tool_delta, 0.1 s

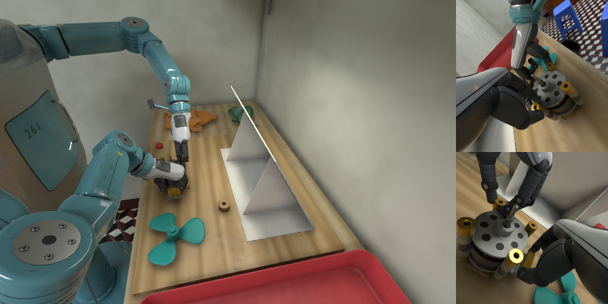R -157 481 461, -3 99 15, 99 1 17, 18, tips 15 23 124, 15 68 125, 6 45 63. L -144 435 562, 0 100 0, -28 0 96, 8, tips 16 -35 124, 24 -58 125, 6 -57 125. Base. Camera 547, 0 60 80, 100 -1 0

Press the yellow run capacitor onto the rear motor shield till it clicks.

R500500497500500500485t503527492i504476492m500500501 L501500500500500500492t501475490i498513495m500510495
